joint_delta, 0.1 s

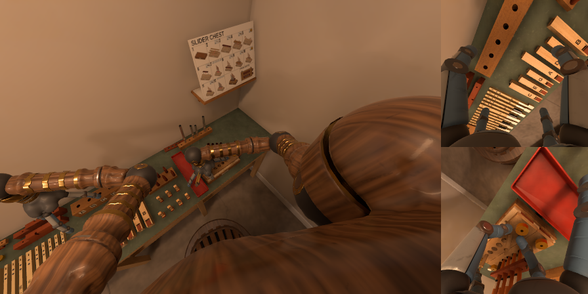R joints 47 50 -113 113 39 -101 67, 483 -130 843, 3 -24 -97, 99 14 0, 20, tips 0 -20 179, 146 0 157, -2 20 179, -144 0 159. L joints -21 50 84 107 -53 -105 12, 536 542 980, 0 0 -100, 0 -100 0, 195, tips 0 110 179, 110 0 179, 0 -110 179, -110 0 179. Torso joints 483. Base. Head -25 56. Camera 101 -30 1715, 50 -24 -83, -42 -91 0

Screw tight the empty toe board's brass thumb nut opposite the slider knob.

R497500503498502498500498t500500500i500500500m500499500r498500499 E501500
